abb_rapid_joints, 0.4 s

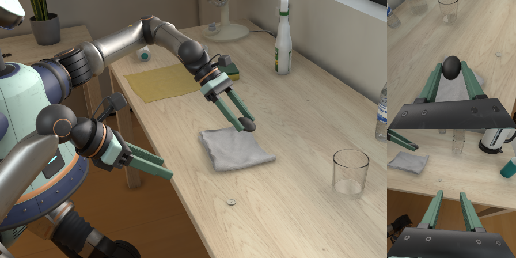R joints 79 41 -50 111 -100 75 15, 500 -68 201, 49 59 -65, 77 -64 -1, 39. L joints 109 75 -103 117 -110 55 40, 525 309 107, 70 -13 -71, -17 -99 2, 43. Torso joints 150. Camera 945 -752 745, -41 76 -50, 90 44 -7
T_ROB_R: MoveAbsJ [78.5,41.4,-50.5,110.9,-100.1,74.6,15.1], vmax, fine, tool0;
T_ROB_R: g_MoveTo 39.2;
T_ROB_L: MoveAbsJ [108.7,75.4,-102.8,117.1,-109.5,54.6,40.0], vmax, fine, tool0;
T_ROB_L: g_MoveTo 43.4;
Set_torso [149.8];

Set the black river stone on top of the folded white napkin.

T_ROB_R: MoveAbsJ [78.6,41.4,-50.5,110.9,-100.2,74.6,15.2], vmax, fine, tool0;
T_ROB_L: MoveAbsJ [103.8,83.2,-104.9,127.1,-121.9,57.4,52.4], vmax, fine, tool0;
T_ROB_L: g_MoveTo 39.5;
